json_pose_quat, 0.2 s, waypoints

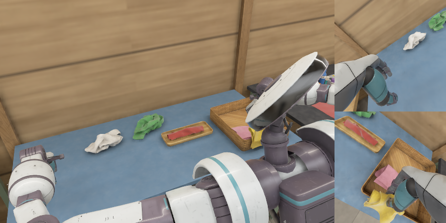R 663 -433 949, -44 0 -90, 90 -1 -44, 3, tips 16 38 153, 30 59 154, 5 63 155. L 716 701 972, 1 0 -100, -100 0 -1, 59, tips 21 -18 153, 30 -98 155, 6 -98 155. Base. Camera -343 499 1898, 78 -29 -55, -38 -93 -4
{"right": {"position": [0.663, -0.433, 0.949], "rotation": [0.162, -0.691, -0.686, 0.161], "gripper": 0.003, "thumb": [0.016, 0.038, 0.153], "index": [0.030, 0.059, 0.154], "middle": [0.005, 0.063, 0.155]}, "left": {"position": [0.716, 0.701, 0.972], "rotation": [0.002, -0.708, 0.706, -0.002], "gripper": 0.059, "thumb": [0.021, -0.018, 0.153], "index": [0.030, -0.098, 0.155], "middle": [0.006, -0.098, 0.155]}, "base": [0.000, 0.000, 0.000]}

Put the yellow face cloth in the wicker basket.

{"right": {"position": [0.683, -0.433, 0.944], "rotation": [0.188, -0.684, -0.680, 0.185], "gripper": 0.000, "thumb": [0.025, 0.075, 0.139], "index": [0.028, 0.037, 0.143], "middle": [0.007, 0.050, 0.149]}, "left": {"position": [0.715, 0.701, 0.972], "rotation": [0.002, -0.708, 0.706, -0.003], "gripper": 0.060}}
